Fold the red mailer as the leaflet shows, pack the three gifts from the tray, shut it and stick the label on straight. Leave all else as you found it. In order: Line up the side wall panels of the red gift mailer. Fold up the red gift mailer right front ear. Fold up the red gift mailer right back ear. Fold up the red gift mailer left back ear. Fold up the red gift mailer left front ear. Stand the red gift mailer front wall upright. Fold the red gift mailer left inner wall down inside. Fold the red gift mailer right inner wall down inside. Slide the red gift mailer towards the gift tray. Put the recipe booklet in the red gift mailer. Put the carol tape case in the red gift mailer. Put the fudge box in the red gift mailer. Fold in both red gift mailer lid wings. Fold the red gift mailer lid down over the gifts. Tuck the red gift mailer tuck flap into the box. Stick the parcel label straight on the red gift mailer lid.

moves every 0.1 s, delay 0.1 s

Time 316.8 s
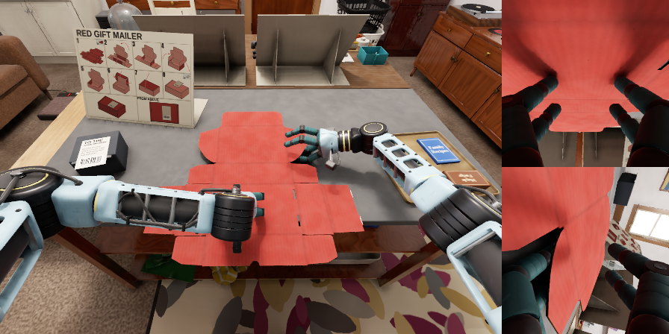C549 R531620379408534521463408490051t518466631i519533631m481533631r481466631e584583293 L492625331500579562400500499063t519541631i519462631m481462631r481539631e416574297 E500549

L499511501t500498500i500499500
hold
Rt501502500 Lt500497500
R500500500501500500500t501502499 Li500498501
R500494497508498502500 Lt501497501
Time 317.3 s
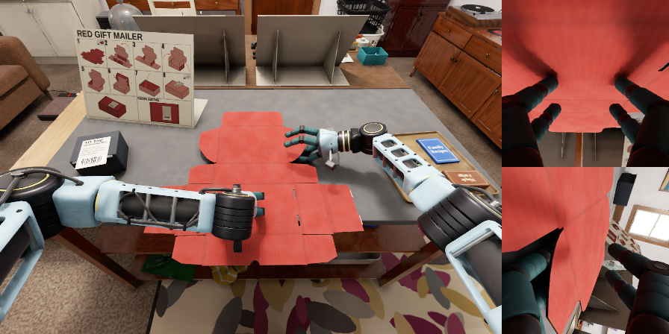C548 R531620379408534521463408490051t519466631i519533631m481533631r481466631e583583293 L492625331499579561400500498063t518541630i519462630m481462631r481539631e417574297 E500549

R501487493517495505500t500503499 Lt501496501
R503478486526491507500r500502499
R504474481533488508500
R505472474539485508500
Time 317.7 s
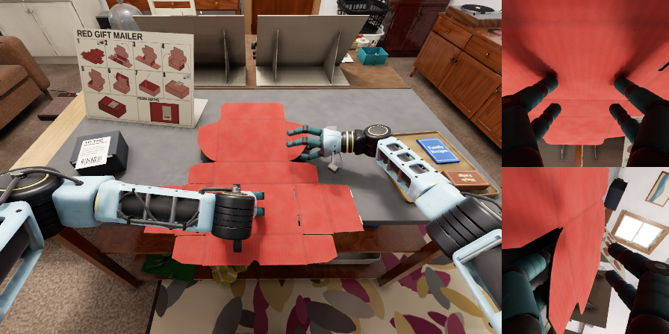C548 R531615376405524521470410468051t519466631i519533631m481533631r481466631e587585291 L492625331499579561400500499063t518540631i519461630m481462631r481539631e417574297 E500549

R505472470541483508500r500502500e514506487 Lt502496501
R505474465540483505500e516505487
R504477463536484501500t499504500e517506482 Li500498502
R503481460532489496500 Lt502495501
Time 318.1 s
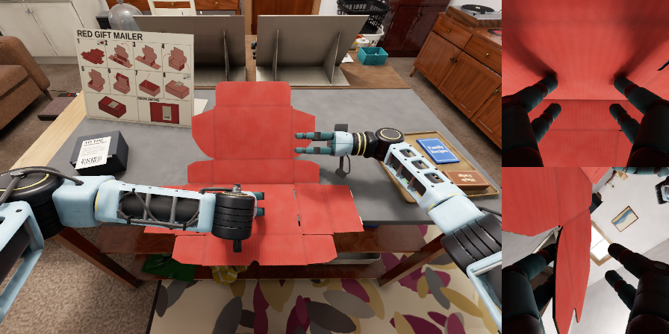C548 R533605365401509511486435425051t519466631i519533631m481533631r481467631e592589285 L492625331499579561400500499063t518540631i519461631m481462631r481539631e417574297 E500549

R501485458530493493500r500502500
R500491456529497491500t500505500r500500501
R499496454528499491500r500499500
R498502454527501493500r500499500e526508452
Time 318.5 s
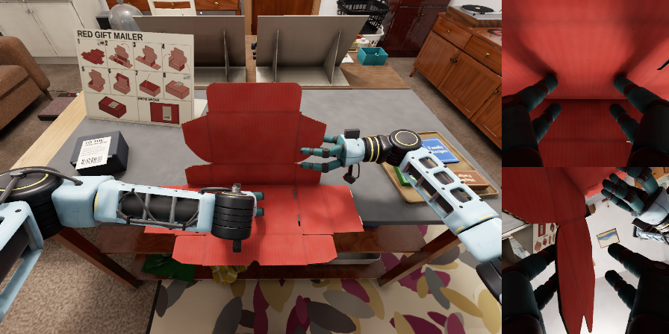C548 R533600351401515507488468406051t518466631i519533631m481533631r481468631e602591274 L492625331500579561400500500063t519540631i519461631m481462631r481539631e416574297 E500549

R498507457525502496500e515515450
R498511462523502499500e504521453 Li500497501
R499513468520502501500e494524457 Lt501494500
R498512476516501502500e484529466
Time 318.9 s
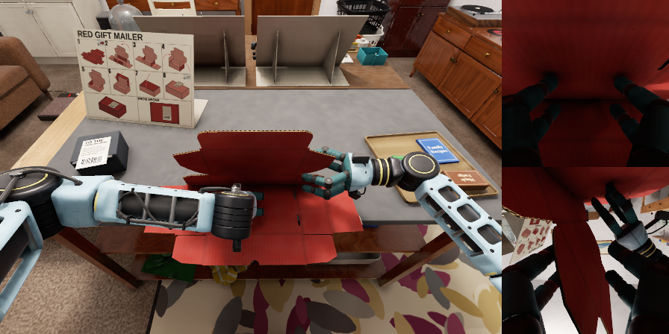C548 R533602336403517515484499401050t518467631i519533631m481533631r481467631e609596257 L492625332500579561400500500063t519540631i519461632m481462631r481539631e416574297 E500549

R499510484511500502500e476530475 Li500497500
R500507492e480521486
R500504499e488510497
R500496512492499499500e495501515
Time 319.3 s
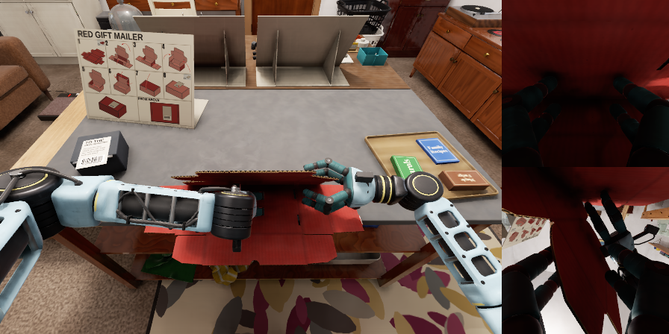C548 R533605331402513518483511402049t518468631i519533631m481533631r481467631e603605247 L492625332500579561400500499063t518539631i519460631m481462631r481539631e416574297 E500549

R500490525483498499500
R500487539475497500500t501501499 Li500498501
R501489547470497502500 L500511501499500500500
R502494551469497504500t501500500 L500512503492500500500
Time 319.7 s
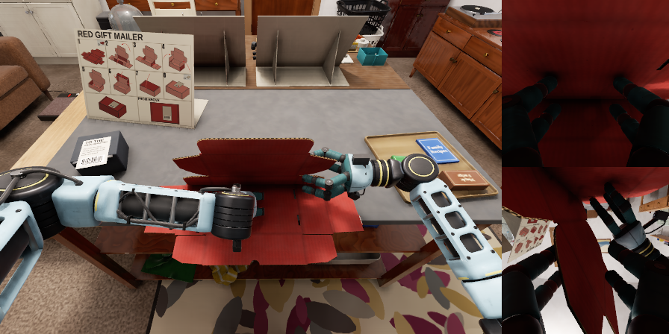C548 R533601339402516512486492401048t519469631i519533631m481533631r481467631e600605256 L492625332499579561400500499063t518539631i519460631m481462631r481539631e416574297 E500549

R502500551469498507500t500499500 L500513505483500500500e501495502
R501506548470500508500 L500513506477500500500t502495500i500499501e502494503
R504511543472502508500 L500514505475500500500e504495503
R521510530479503505500t500499500 L500515504475500500500
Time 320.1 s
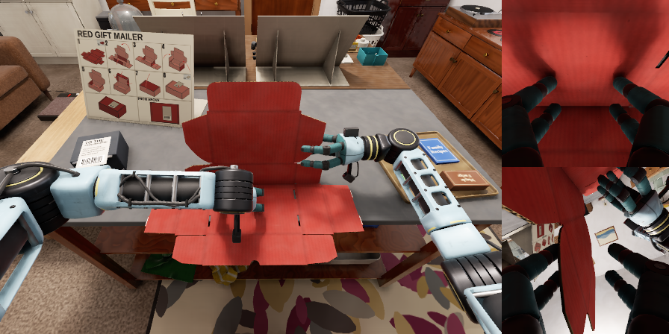C548 R534601356401510504492456411049t519468631i519533631m481533631r481467631e592599276 L492626333499589545400500500063t519539631i519460631m481462631r481539631e417572298 E500549

R542507514485504503500 L500516503476500499500t501495500
R555505496487504501500 L501516502478499499500
R555506481484503501500 L501517501480499500500t501496500
R541508464480502501500e533505465 L501517500483499500500i500501501
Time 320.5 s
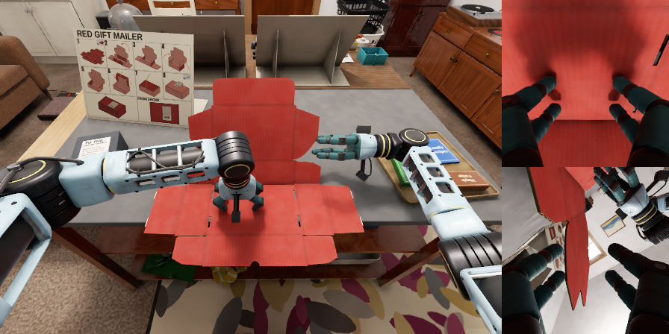C549 R547603359400507506491438422050t519467631i519533631m481533631r481467631e591594281 L492627334500599516400500500063t519538631i519460631m481462631r481539631e419572299 E500549

R525508449476501501500 L501517499486500500500
R513509439474500501500 L501515497491500500500
R507509435473499502500
R505509434472498502500e531495443 Lt500496501
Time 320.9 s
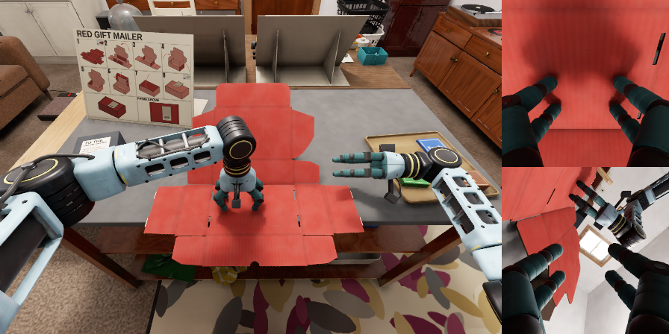C549 R556606343401509506489419443050t519467631i519533631m481533631r481467631e603597266 L492628334500600500400500500062t519538631i519461631m481462631r481539631e423572300 E500549

R504509434472498502500e530487445
R504509435472498502500e528480447 Lm500499501
R504509435473498502500e521480448 L500514496
R503509435473498502500e514483449
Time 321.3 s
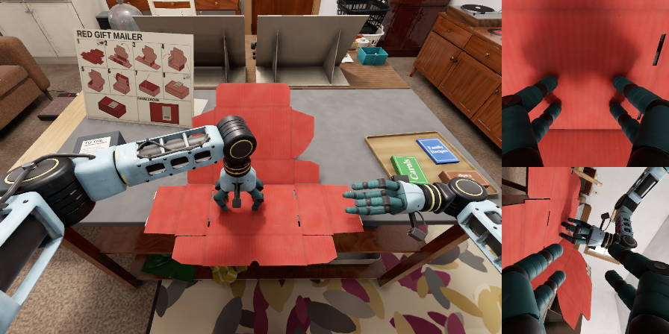C548 R559609320400509503491404472050t519467631i519533631m481533631r481467631e613594246 L492628334500600500400500500062t519539631i519461631m481462631r481539631e424572300 E500549

R503509439474498502500e504491450 Lm500498501
R502507457482498502500e500496465 L500514496500500500500
R501504478e498499483 Lt500497501
R500502494497499501500e500500496 Li500500501m500498500
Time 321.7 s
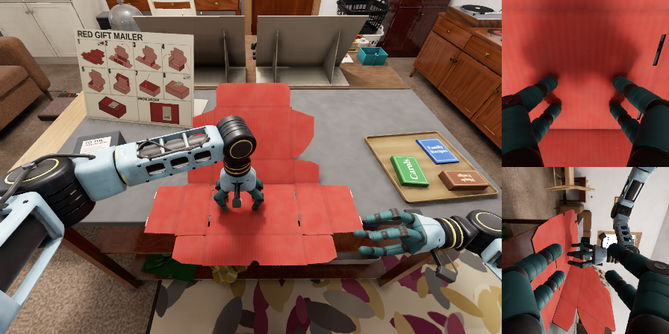C548 R560611302400508500492400499050t519467631i519533631m481533631r481467631e616589229 L492628335500600500400500499062t519539631i519461631m481462631r481539631e424572300 E500549

R499501499
hold
R499501500500499500500 Lt500497501m500497500
hold
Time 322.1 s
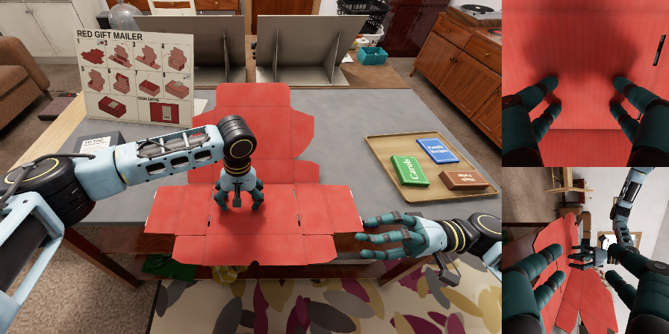C548 R560611301400507500493400500050t519467631i519533631m481533631r481467631e616589227 L492628335500600500400500499062t519539631i519461631m481462631r481539631e424572300 E500549

hold
R498519493t500506500i500494500m500494500r500506500
R496538485t500512500i500488500m500488500r500512500
R494551480t500503500i500494499m500494499r500506499 Li500499501
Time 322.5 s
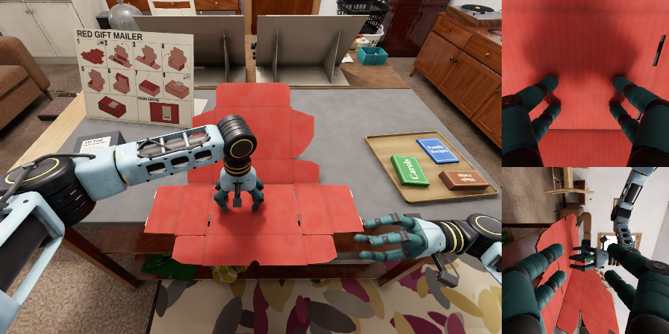C548 R560614300400507499493400500044t519470631i519531631m481530631r481469631e616590228 L492628334500600500400500499062t518539631i519461631m481461631r481539631e424572300 E500549

R491551480t500514496i500477493m500477493r500523493e489512492
R483539485t500502500i500496499m500496499r500504499
R473524491t500514496i500480493m500480493r500519493 Lt500497500
R466511496t500498502i500505503m500506503r500494503
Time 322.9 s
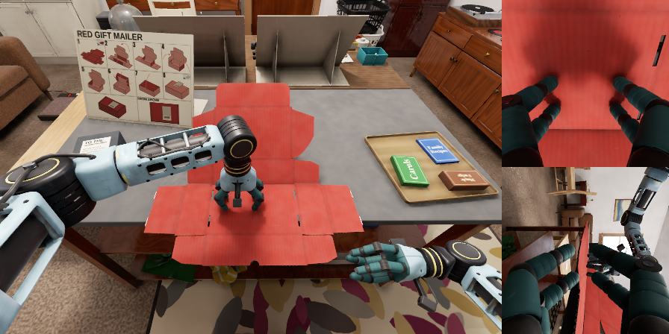C548 R556630294400506499494400500019t519480629i519516629m481515628r481484628e611595225 L492628335500600500400500499062t518539631i519461631m481461631r481539631e424572300 E500549

R464504499t500506499i500492498m500493498r500508498
R464501500t500494503i500510504m500511504r500490504
R464500500
R463500500r500492503e495505500
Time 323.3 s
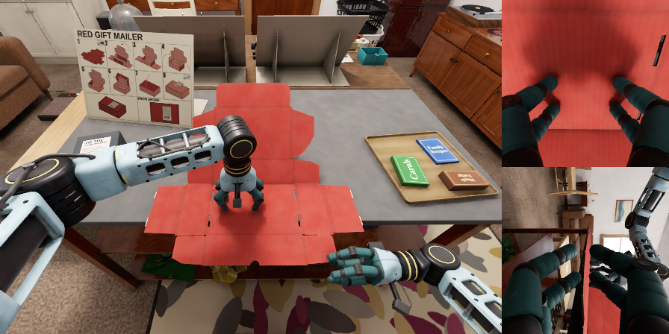C548 R544631293400507499493400500016t519482630i519515629m481515629r481485629e608599224 L492628335500600500400500499062t518539631i519461631m481460631r481539631e424572300 E500549

R465499500m500504501
R476490500
R488480500 Lm500499501r500500501
R497473502 Li500499501
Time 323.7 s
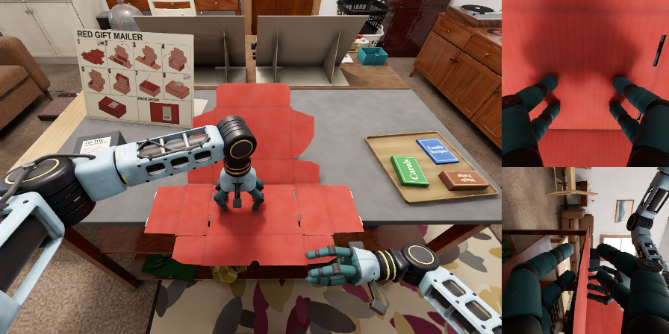C548 R533629293400507499493400500025t519479631i519520631m481521631r481479631e606601224 L492628335500600500400500499062t518539631i519461631m481460631r481539631e424572300 E500549

R499471505 Lm500500501
R499471512r500503499 Li500498501
R499471518498500501500r500507498e509494514 Lt501498501
R498473526489500501500r500510498
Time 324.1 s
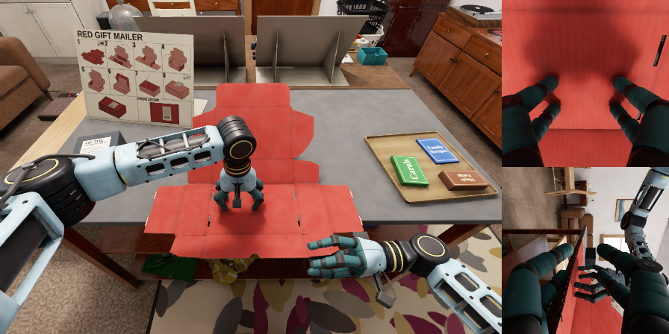C548 R533619295400508499492400501025t519479631i519521631m481521631r481471632e609598224 L492628335500600501400500499062t518539631i519462631m481460632r481539631e423572300 E500549

R498477532478500500500r500511498
R499483537471500500500r500512498 Lm500500499
R499488538469501500500r500512498 Lr500499500
R499494535472501500500
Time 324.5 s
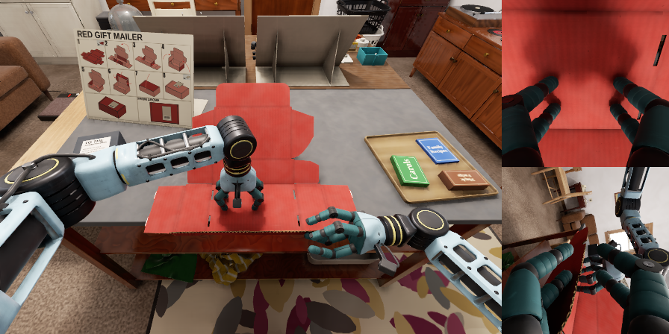C548 R533612305400507496492404526025t519479631i519521631m481521631r481476632e611597234 L492628335500600500400500499062t519539631i519462631m481461631r481539632e423572300 E500549

R499498530476501500500r500510497
R499501521483501500500r500510497 Li500497501
R501498512491501500500r500510497 Lr500499500
R510484499r500510497 Lt500498500
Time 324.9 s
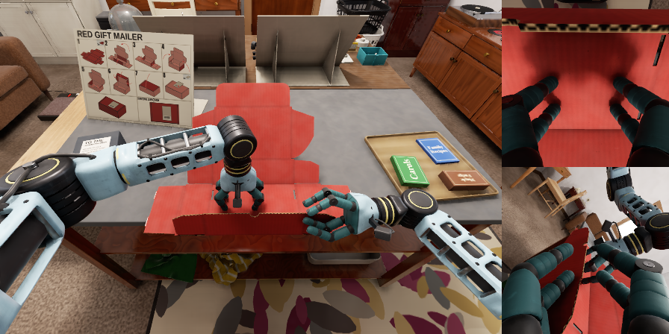C548 R532611314400506495492415551025t519479631i519521631m481521631r481478631e610598244 L492628335500600500400500499062t519539631i519461631m481461631r481539631e424572300 E500549

R520470490504499498500e521475490
R525472488518493494500r500507498e521473496
R524485491533486489500r500503499 Lr500499500
R520498496544481485500r500497501
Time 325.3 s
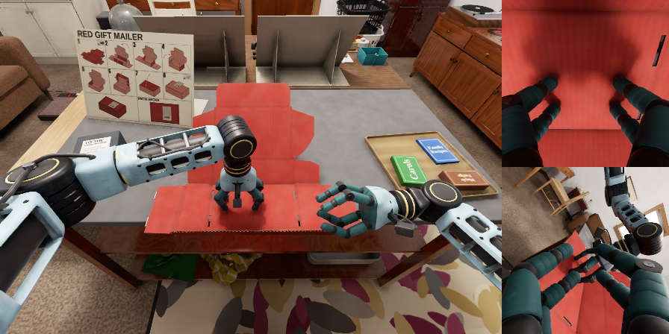C548 R539602311401511492487410542026t519479632i519521631m481521631r481487629e615592243 L492628335500600500400500499062t518539631i519461631m481461631r481539631e424572300 E500549

R518506498548479483500r500493502
R516508499549478483500r500493502
R516509499549478482500e507487506
R516508499549479482500r500497501e509484500
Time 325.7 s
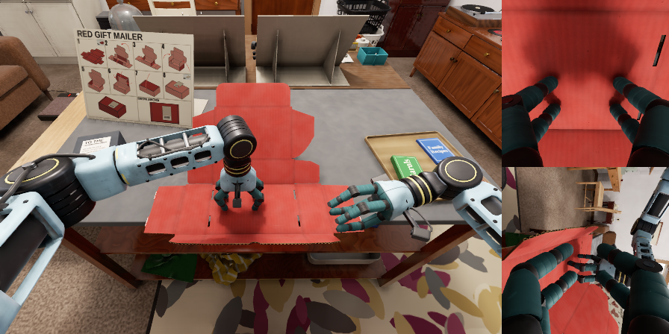C548 R546604310409537482466408482026t519479632i519521631m481521631r481481630e616589246 L492628334500600500400500499062t519539631i519461631m481461631r481539631e424572300 E500549

R516509498549479482500e511482492 Li500497500
R515509498549479483500
R515509497549479483500
R515509497549479483500 Li500497501
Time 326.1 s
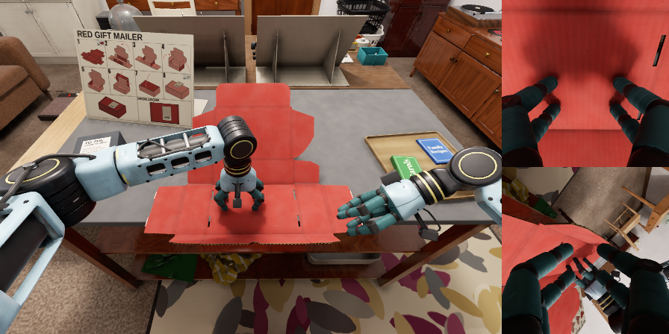C548 R552608310423563492461444427026t519479632i519521631m481521631r481479631e619584244 L492628334500600500400500499062t518539631i519461631m481461631r481539631e424572300 E500549

R514509497546480483500
R510507498532486488500 Lm500500501
R505504499516493493500
Lt501499501m500501501
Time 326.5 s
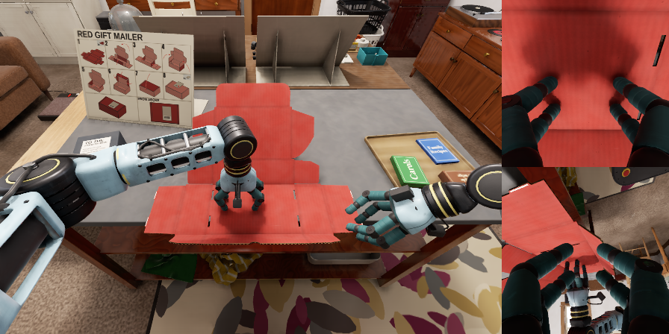C548 R557610309435575512474493404026t519479632i519521631m481521631r481479631e620585234 L492628335500600500400500499062t518539631i519461631m481461631r481539631e424572300 E500549

hold
hold
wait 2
R498502501
Li500496502
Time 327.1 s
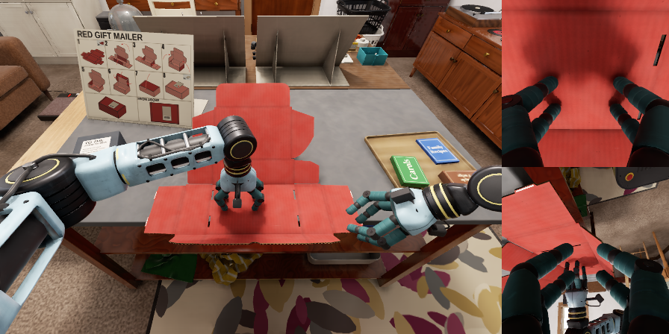C548 R557610309436576512475494403026t519479632i519521631m481521631r481479631e619585233 L492628334500600500400500499062t519539631i519461631m481461631r481539631e424572300 E500549

R498502501 Lm500500501
Lr500499501
Li500495501
hold
R500504500502498500500t500495500i500506500m500505500r500495500
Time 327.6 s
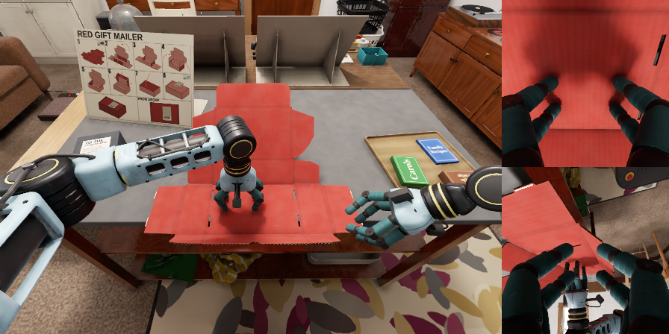C548 R556611310436576512475494403026t519479632i519521631m481521631r481479631e619585234 L492628335500600500400500499062t519539631i519461632m481461632r481539631e424572300 E500549

R503521499509490495500t500483500i500517500m500517500r500483500
R505538499516481491500t500483500i500517500m500517500r500483500 Lt500499500i500495500r500499500
R498543500517479489500 Lm500500499
R488535501514483491500
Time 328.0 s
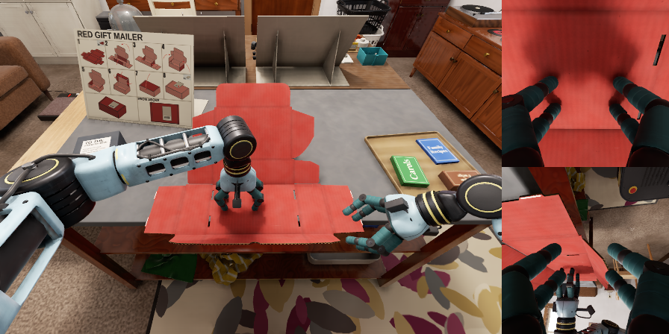C548 R558618309439578513489507401055t519463632i519535631m481535631r481465631e619586232 L492628335500600500400500499062t519539631i519461631m481461632r481539631e424572300 E500549

R478521503509490494500
R474509506
R481494515r500499500
R490483524
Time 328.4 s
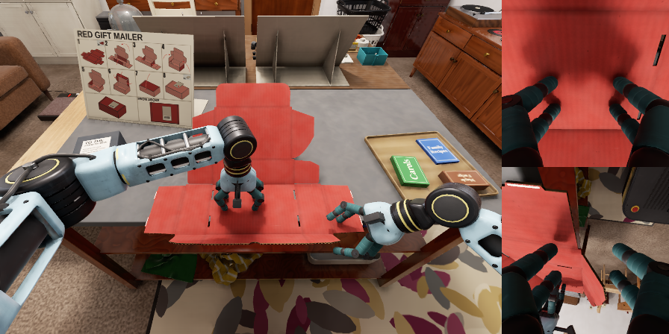C548 R551625311443581513502518402061t519461632i519538631m481538631r481462631e618588235 L492628335500600500400500499062t519539631i519461631m481461631r481539631e424572300 E500549

R493478531
R489478533 Li500495501r500500501
R481480530500501497500
R473482524500502493500 Lm500500501
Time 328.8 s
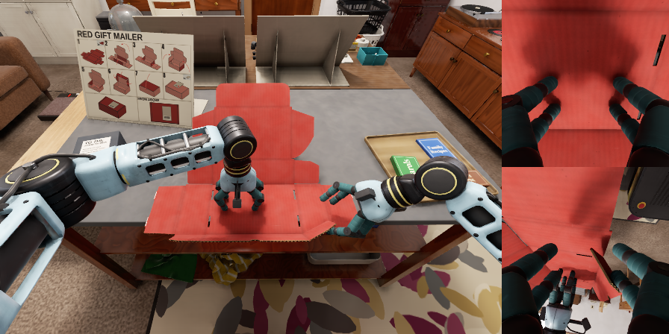C548 R548618321443581513502517402061t519461632i519538631m481540631r481461631e616590247 L492628334500600500400500499062t519539631i519461631m481461631r481539631e424572300 E500549

R466486515500503488500
R461490507500503484500m500498500 Lt500499501
R460497500501504480500m500497500
R461504496501504477500
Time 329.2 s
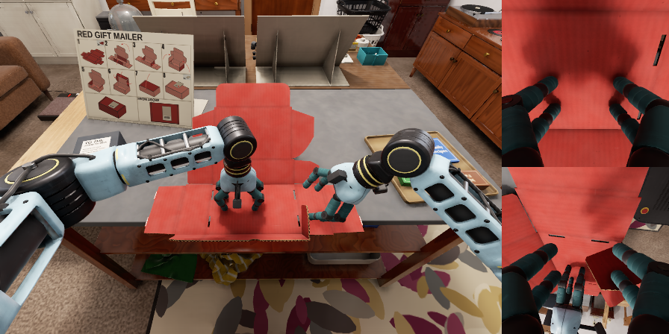C548 R536614326456589514502517401061t519461632i519538631m481540631r481461631e609593262 L492628334500600501400500499062t519539631i519461631m481461631r481539631e424572300 E500549

R464511493501505475500
R468516491500505475500
R473520489500504477500e466495535 Lr500501500
R480521489501503480500e474491529
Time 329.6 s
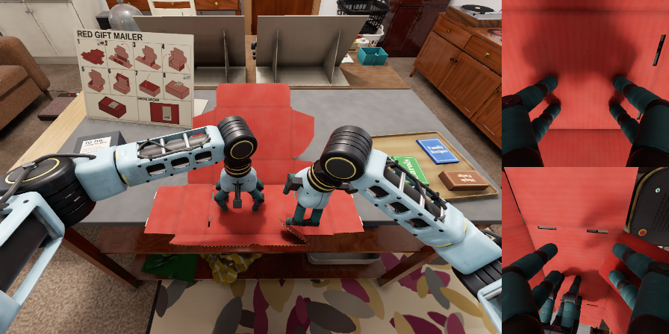C548 R525617323484597516501517401061t519461632i519538631m481537631r481461631e596594277 L492628334500600501400500499062t519539631i519461631m481461631r481539631e424572300 E500549

R488517491501502487500m500501500e486489520
R495507495m500502500e495489513 Lm500500499
R498483498e502477516
R500460499499500500500m500503500e505461522 Lr500501500
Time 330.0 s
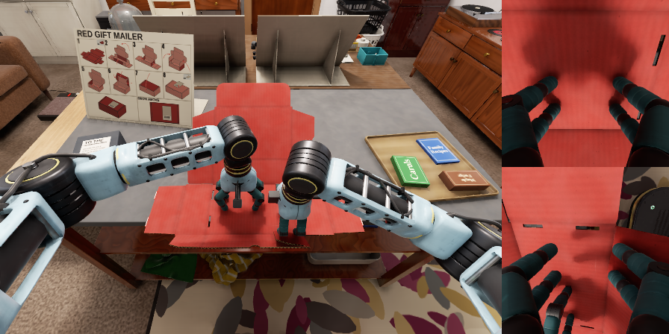C548 R521621320500598518501518402061t519461632i519538631m481537631r481461631e590591285 L492628334500600500400500499062t519539631i519461631m481461631r481538631e424572300 E500549

R503444502499500501500m500503500e509448524
R510444505497502504500m500502500e517444516 Lt499500500m500500501
R526461514492504512500m500501500e536453495 Lt500501500r500502500
R543481523488507520500e547473474 Li500495501
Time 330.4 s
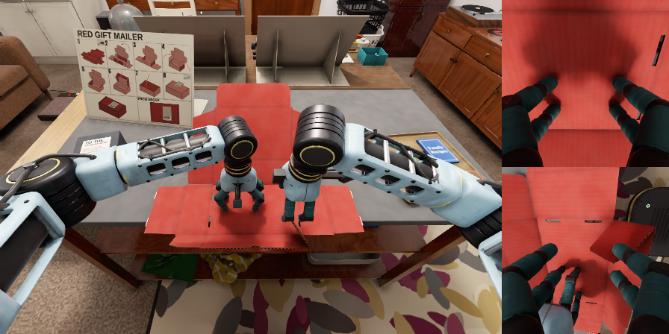C548 R523604321498599517500517401061t519461632i519539631m481539631r481461631e593577292 L492628334500600500400500499062t518538631i519461631m481461631r481538631e424572300 E500549

R555497531485509526500e550489460 Lt500501500r500502500
R560504533485511528500e541499459
R560507533485511528500e529504465
R557510534486510527500 Lt500500501
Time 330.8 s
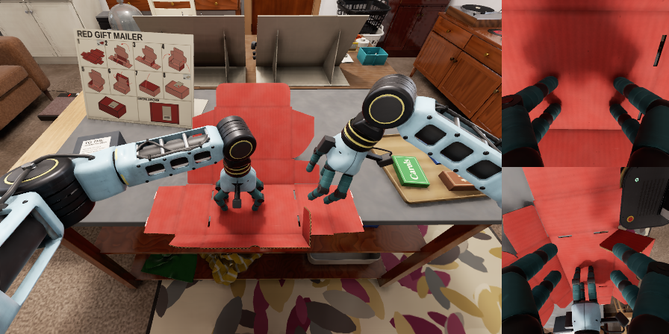C548 R540602331469595501487497401061t519461632i519539631m481539631r481461631e608570281 L492628334501600500400501499062t518539631i519461631m481461631r481539631e423572300 E500549

R545521537488509524500 L499514497
R531533540492509520500 Li500494501
R516544541495508515500 Lm500499500
R506548540498507511500
